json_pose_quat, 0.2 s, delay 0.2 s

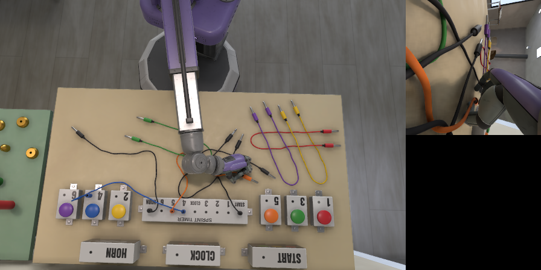R 558 483 3, 30 66 -68, -91 41 0, 12, tips 18 26 104, 17 70 105, 7 36 86, -9 31 78, -18 32 70. Base. Camera 718 388 1120, -21 -9 -97, -38 92 0
{"arm": {"position": [0.558, 0.483, 0.003], "rotation": [0.333, -0.497, 0.771, 0.216], "gripper": 0.012, "thumb": [0.018, 0.026, 0.104], "index": [0.017, 0.070, 0.105], "middle": [0.007, 0.036, 0.086], "ring": [-0.009, 0.031, 0.078], "little": [-0.018, 0.032, 0.070]}, "base": [0.000, 0.000, 0.000]}

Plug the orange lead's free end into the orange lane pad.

{"arm": {"position": [0.561, 0.494, 0.002], "rotation": [0.298, -0.582, 0.717, 0.242], "thumb": [0.018, 0.026, 0.105], "ring": [-0.009, 0.032, 0.077], "little": [-0.018, 0.032, 0.071]}}
